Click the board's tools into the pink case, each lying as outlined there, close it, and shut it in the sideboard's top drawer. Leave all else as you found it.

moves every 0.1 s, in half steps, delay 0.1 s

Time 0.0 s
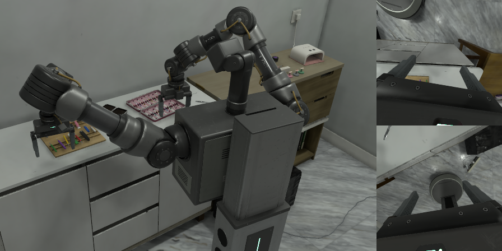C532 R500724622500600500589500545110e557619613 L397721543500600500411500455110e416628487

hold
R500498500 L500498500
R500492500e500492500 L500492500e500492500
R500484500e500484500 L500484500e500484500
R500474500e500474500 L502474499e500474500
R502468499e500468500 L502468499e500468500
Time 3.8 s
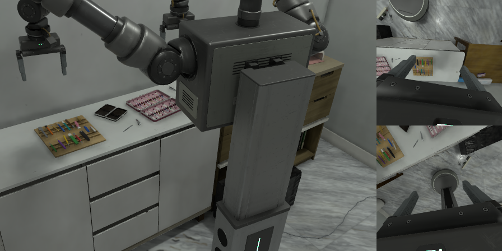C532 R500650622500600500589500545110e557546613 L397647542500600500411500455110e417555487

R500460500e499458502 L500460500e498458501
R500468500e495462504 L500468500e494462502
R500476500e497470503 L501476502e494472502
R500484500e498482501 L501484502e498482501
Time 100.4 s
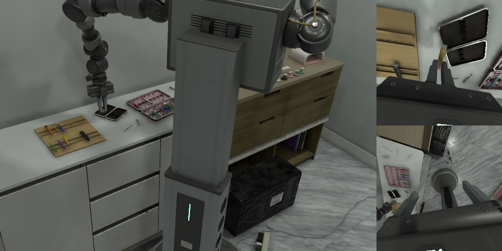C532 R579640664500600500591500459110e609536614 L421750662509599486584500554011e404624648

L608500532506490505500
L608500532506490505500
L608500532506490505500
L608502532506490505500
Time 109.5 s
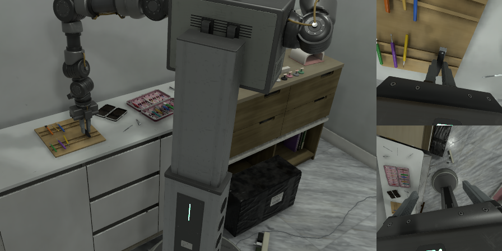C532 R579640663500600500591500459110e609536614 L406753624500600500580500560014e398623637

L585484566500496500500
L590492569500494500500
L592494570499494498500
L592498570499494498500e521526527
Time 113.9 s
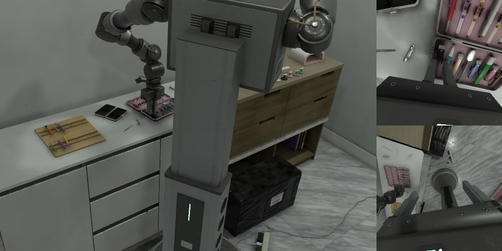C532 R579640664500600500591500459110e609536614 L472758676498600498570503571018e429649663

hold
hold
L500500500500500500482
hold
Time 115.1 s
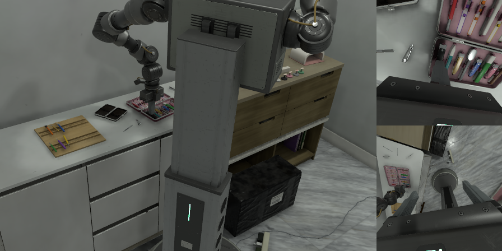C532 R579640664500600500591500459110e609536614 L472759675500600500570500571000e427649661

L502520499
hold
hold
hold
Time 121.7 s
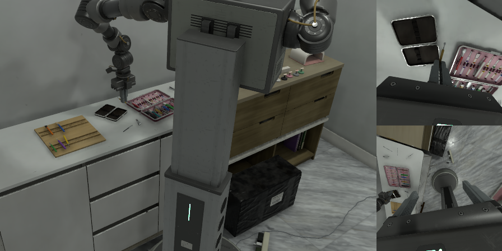C532 R579640664500600500591500459110e609536614 L441750687500600500570500571004e413634656

L593500574e575534557
L595502574
L596506576
L593512574
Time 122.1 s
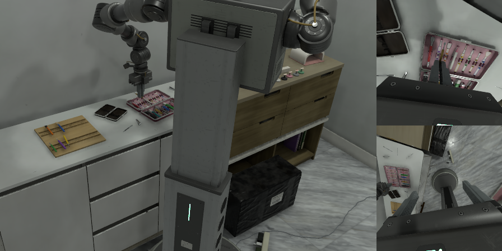C532 R579640664500600500591500459110e609536614 L460750703500600500570500571004e428641667

L585520568500502500500
L574524557
L551526539
L527524521
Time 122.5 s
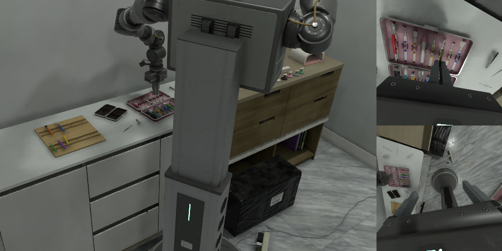C532 R580640664500600500591500459110e609536614 L477754716500600499571500571004e448648676

L509516508
hold
hold
hold
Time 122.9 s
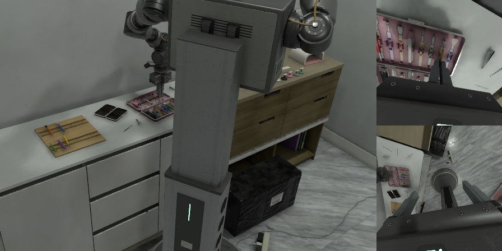C532 R579640664500600500591500459110e609536614 L480757719500600500571500571004e455650678

hold
L499506498
L499514498
L499516498
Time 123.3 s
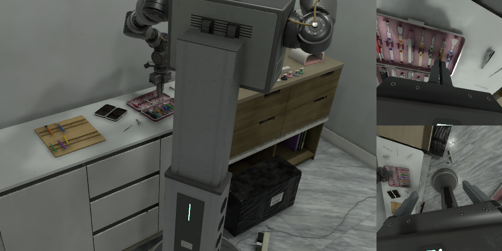C532 R580640664500600500591500459110e609536614 L480757719500600500571500571004e455651678

L500514500
L500510500
L500506500501500502510
L500502500501500502508
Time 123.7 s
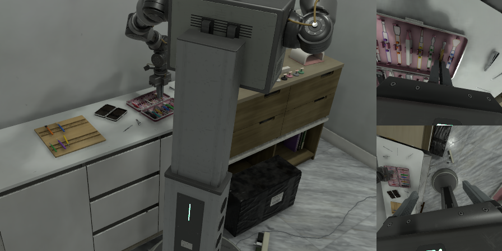C532 R579640664500600500591500459110e609536614 L480760719500600500571500571004e457652677

L500500500
hold
L500498500
L500490500
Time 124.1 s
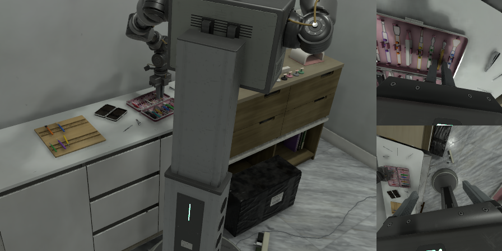C532 R579640664500600500591500459110e609536614 L480760719499600500571500571012e458653677

L498482501
L492484507
L485494513
L489500512
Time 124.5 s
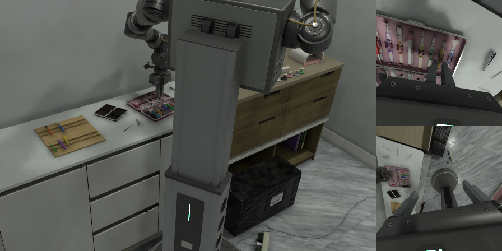C532 R580640664500600500591500459110e609536614 L480758720499600500571500571012e456651678

hold
hold
L500498500500500500488
hold
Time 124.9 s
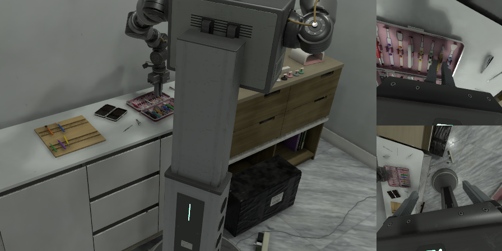C532 R579640664500600500591500459110e609536614 L478758721500600500571500571012e457651678

hold
hold
L500502500
L500508500
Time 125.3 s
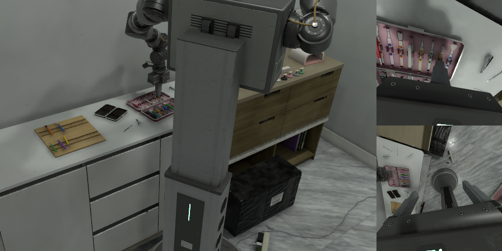C532 R579640664500600500591500459110e609536614 L478758721500600500571500571000e457651678

L500514500
L500518500
L500518500
L499520498
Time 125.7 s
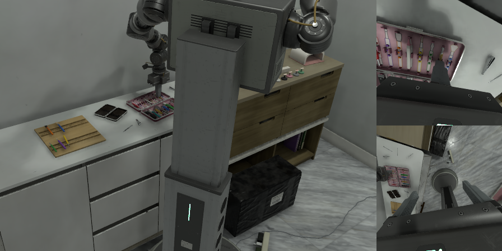C532 R580640663500600500591500459110e609536614 L478759721500600500571500571000e459652678

hold
hold
L500506500
L497494497
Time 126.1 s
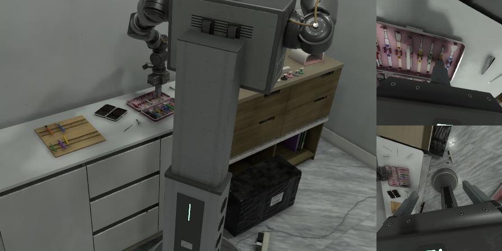C532 R580640663500600500591500459110e609536614 L478760721500600500571500571000e459652678

L480474483
L458454465500500500513
L433452443502502499500
L420462430501504498500
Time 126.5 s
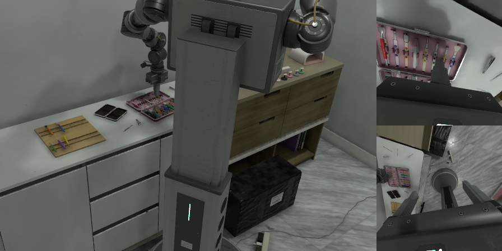C532 R580640664500600500591500459110e609536614 L474755719499600500571501571000e449649676

L412476424499504498500
L411484426
L413494426498502501500
L411496425498504501500
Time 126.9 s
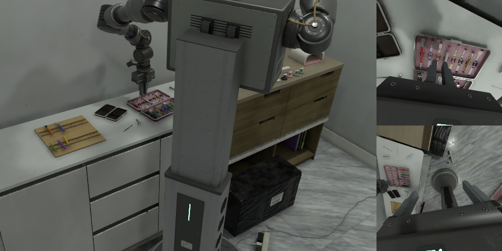C532 R579640663500600500591500459110e609536614 L458750704500600501572500569013e428642667

L412498422
L410498423499504498500
L409500421
L410500423500504500500
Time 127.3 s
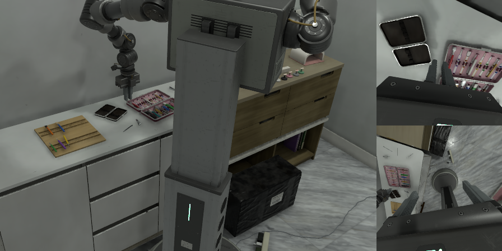C532 R580640664500600500591500459110e609536614 L441749689500600500574500567013e414634657

L412500424500504500500
L411500425500504500500
L411500425
L411498426500502500500
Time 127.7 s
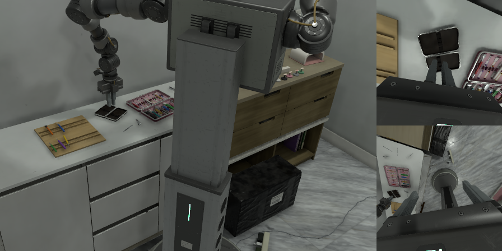C532 R579640664500600500591500459110e609536614 L422749674500600500576500565013e405626648

L411498425500504500500
L410500423
L411500425500504500500
L411500426
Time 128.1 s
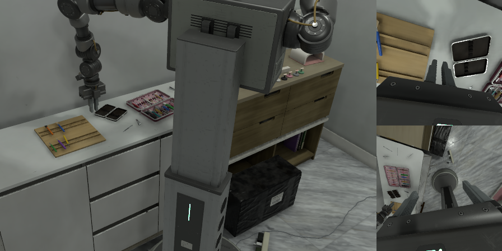C532 R579640663500600500591500459110e609536614 L405749658500600500577500564013e400619643

L413504426500504500500
L412506422
L419510430502502499500
L427514438500502500500
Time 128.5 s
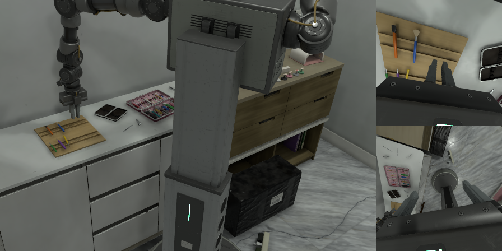C532 R579640664500600500591500459110e609536614 L387750644500600500579500562013e398618639

L452520458500502500500
L475520478
L491514490
hold
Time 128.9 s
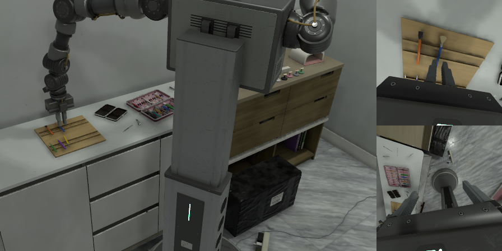C532 R579640663500600500591500459110e609536614 L377754634500600500579500561013e398624636

hold
L502500499
hold
L502504499500502500500
L502512499e506518505
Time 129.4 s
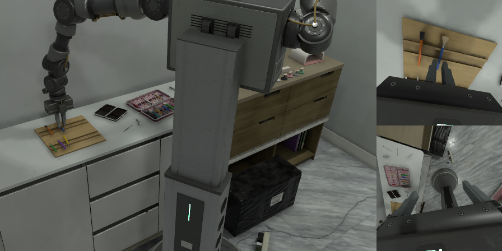C532 R579640664500600500591500459110e609536614 L376754634500600500579500561013e398625636

L500518500500502500500
L499518502
L499514498
hold
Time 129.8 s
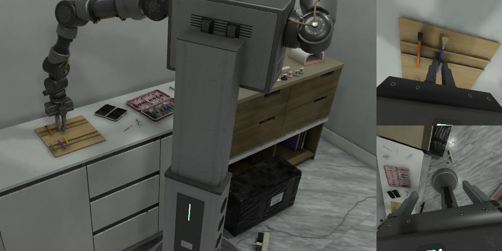C532 R579640664500600500591500459110e609536614 L376757634500600500580500560013e400629636

hold
L500500500
L500500500500500500487
hold
hold
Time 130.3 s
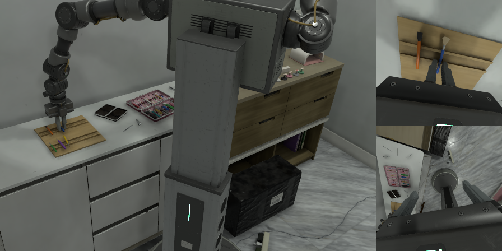C532 R579640663500600500591500459110e609536614 L376758634500600500580500560013e400630636

hold
hold
hold
L502492499
L502480501
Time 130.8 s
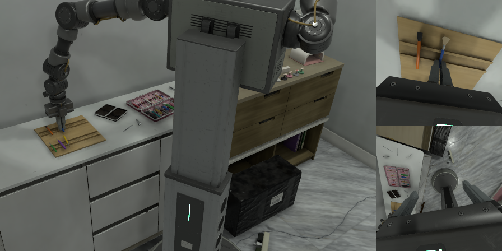C532 R579640664500600500591500459110e609536614 L376758634500600500580500560005e400630636

L516470512
L541466534500498500500
L566470553
L583476567500498500500
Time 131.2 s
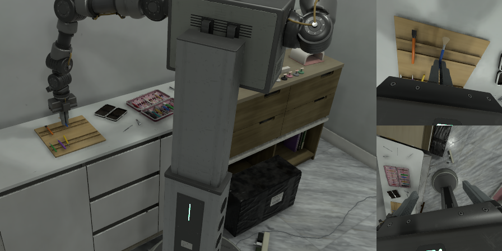C532 R579640663500600500591500459110e609536614 L381753638500600500579500561005e399623638

L591484573500496500500
L594490576
L594496576500496500500
L594498576
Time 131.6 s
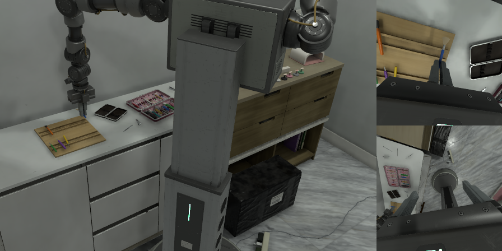C532 R580640664500600500591500459110e609536614 L399750653500600500578500562005e399618642

L594500576500496500500
L594500576
L594500576500496500500
L593500574
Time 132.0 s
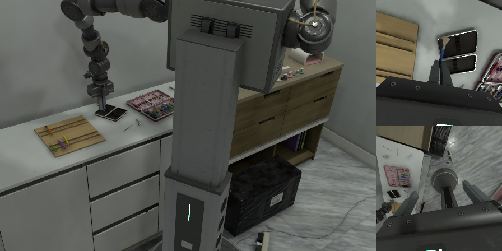C532 R579640664500600500591500459110e609536614 L418750668500600500577500564005e402622646

L594500576500496500500
L593500574498496501500
L594500576500496500500e553542551
L596500576500496500500
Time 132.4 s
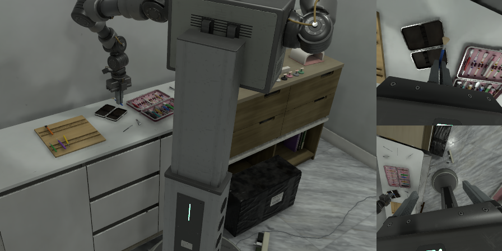C532 R579640663500600500591500459110e609536614 L436750683500600500575500566005e409630653

L594500576500496500500
L596500576500496500500
L594500576
L594500576500496500500
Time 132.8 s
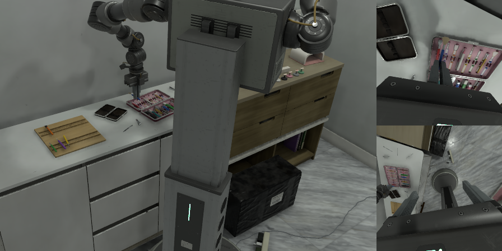C532 R579640664500600500591500459110e609536614 L455750699500600500573500568005e422639663

L594504576
L593508574501496502500
L588516570
L582522565501496502500
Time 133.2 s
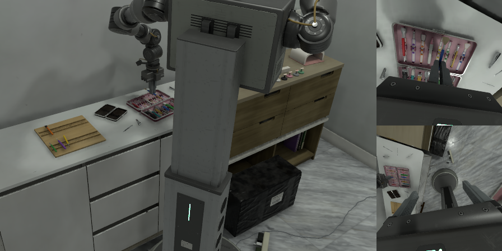C532 R579640664500600500591500459110e609536614 L473751714500600500572500570005e440645674

L564526552
L538526530
L517520514502500499500
L506510505
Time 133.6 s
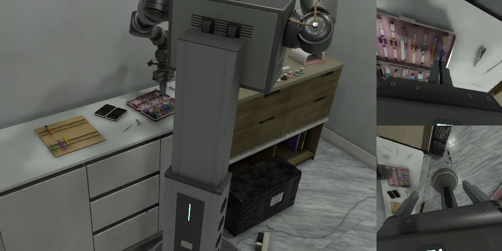C532 R580640664500600500591500459110e609536614 L485756723500600499571501571005e461650680

hold
hold
hold
L500508500
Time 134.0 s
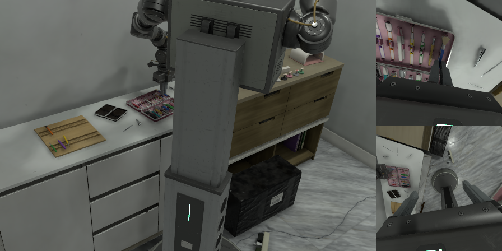C532 R579640663500600500591500459110e609536614 L485757723500600500571500571005e462651680

L500514500
L500518500
L498514501
L498510499
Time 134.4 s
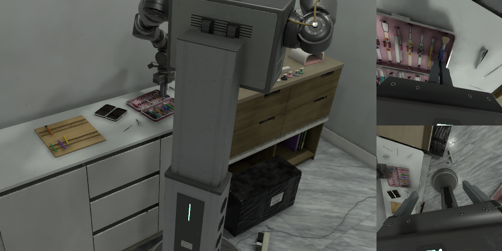C532 R579640664500600500591500459110e609536614 L485760724500600500571500571005e464652679

L500504500500500500510
L500502500500500500507
hold
hold
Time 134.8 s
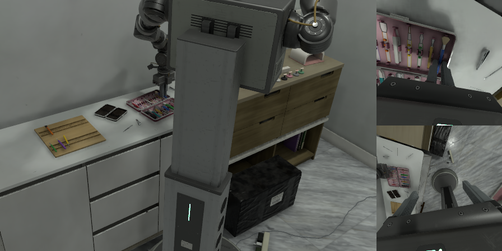C532 R580640663500600500591500459110e609536614 L485760723500600500571500571012e466653679

L500498500
L500488500
L498480501
L492484509
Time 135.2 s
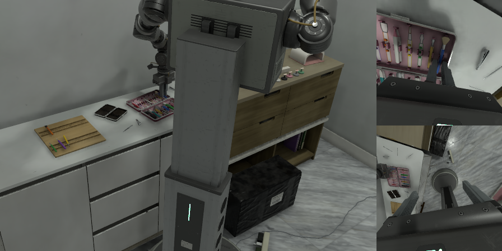C532 R579640664500600500591500459110e609536614 L485759724500600500571500571012e465653679

L486494515
L487500512
L495500506
hold
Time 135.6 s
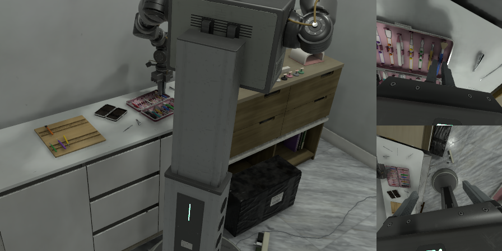C532 R579640664500600500591500459110e609536614 L482758726500600500571500571012e465652680

L500498500500500500488
hold
hold
hold
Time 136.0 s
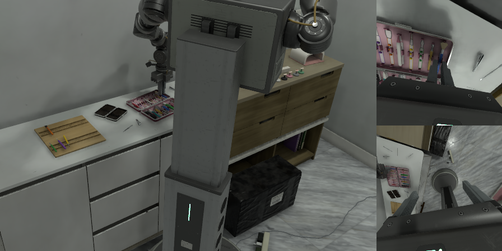C532 R579640663500600500591500459110e609536614 L482758726500600500571500571002e465651680

L500502500
L500506500
L500514500
L502518499
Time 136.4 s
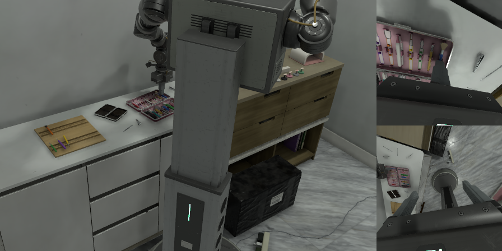C532 R579640664500600500591500459110e609536614 L482759726500600500571500571000e466652680

L499520498
L499520498
hold
hold
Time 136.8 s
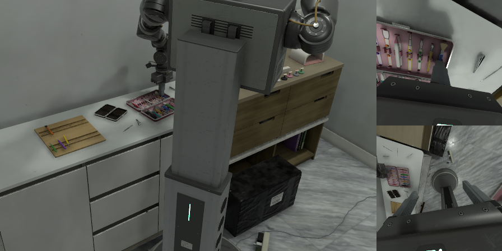C532 R580640662500600500591500459110e609536614 L482759726500600500571499571000e469653680

L499506498
L496492495
L477472480
L452454460500502500514
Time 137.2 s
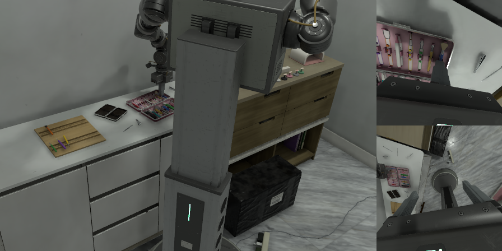C532 R580640664500600500591500459110e609536614 L482759725500600500571500571000e466652680

L427452438
L415462425500504500500
L408476423
L408486423
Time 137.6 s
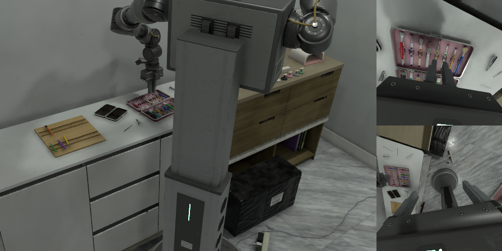C532 R579640663500600500591500459110e609536614 L468750713500600500572500569014e442646674

L407494421500502500500e405460449
L407498421499504498500
L407500419499504498500
L407498419500504500500
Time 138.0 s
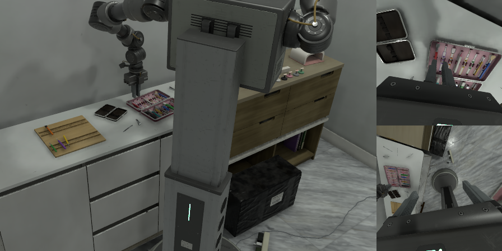C532 R580640664500600500591500459110e609536614 L449750698500600500573500568014e423639664

L407498419500504500500
L407500421
L406500422499502498500
L408500423500504500500
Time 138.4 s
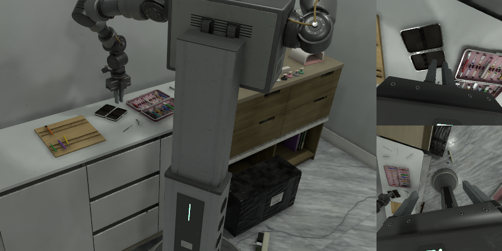C532 R579640664500600500591500459110e609536614 L431749681500600500575500566014e410630653

L407500421
L409500421500504500500
L407498421
L408498423500504500500
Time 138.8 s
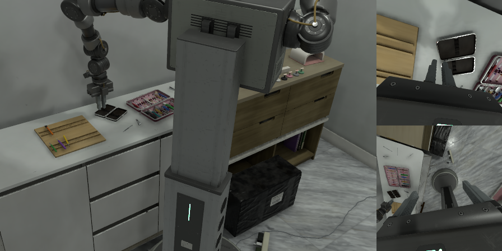C532 R579640663500600500591500459110e609536614 L412750666500600500577500564014e403622646

L405498420
L407500421500504500500
L407500421
L410500423500504500500
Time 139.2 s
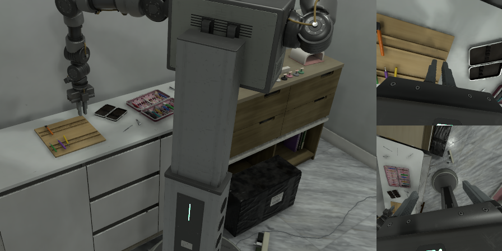C532 R579640664500600500591500459110e609536614 L394750650500600500578500563014e399618641

L408502423
L407506421500502500500
L415512425500502500500
L424516433500504500500
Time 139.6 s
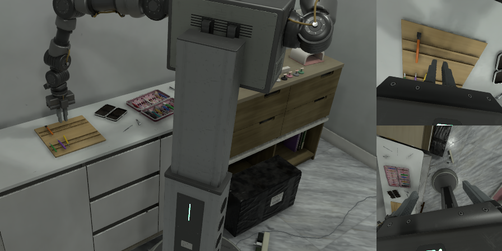C532 R579640664500600500591500459110e609536614 L375750634500600500579500561014e398620637

L449520455
L472520475
L491514490
hold
